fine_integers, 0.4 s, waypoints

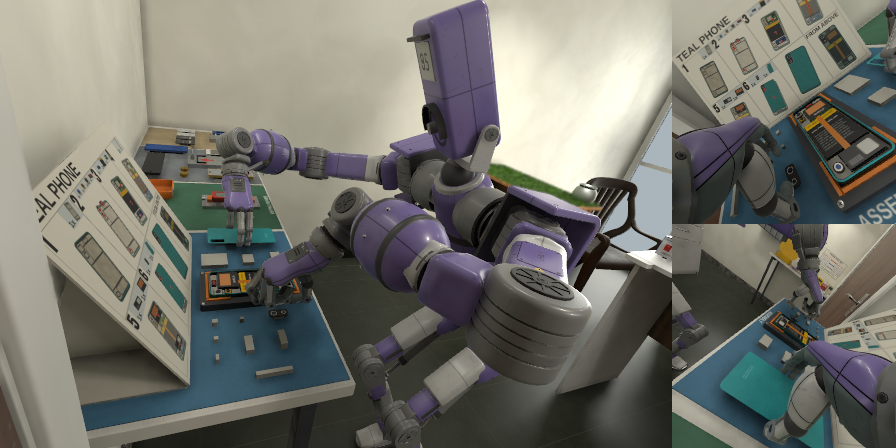R 539 -195 24, 1 2 -100, 0 100 2, 69, tips 15 6 124, 24 90 125, 6 90 125, -10 41 63. L 505 90 30, 3 0 -100, -100 1 -3, 25, tips 16 -19 106, 16 -74 108, 6 -44 75, -10 -40 66. Base. Camera 643 568 442, -38 -82 -42, -93 34 17
53928,-19541,2354,59,31345,330,6927,1524,562,12413,2391,9023,12544,613,8955,12540,-981,4075,6339,50547,8977,2963,-21957,22180,-312,2477,1604,-1926,10648,1637,-7444,10794,607,-4362,7470,-997,-4018,6643,0,0,0

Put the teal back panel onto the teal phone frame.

53921,-14212,4552,64,31354,336,5440,1513,773,12419,2364,9028,12550,611,8710,12534,-980,4092,6386,50536,9001,2994,-21958,22180,-314,2435,1610,-1971,10616,1618,-7402,10806,609,-4359,7512,-990,-4031,6665,4,3,0
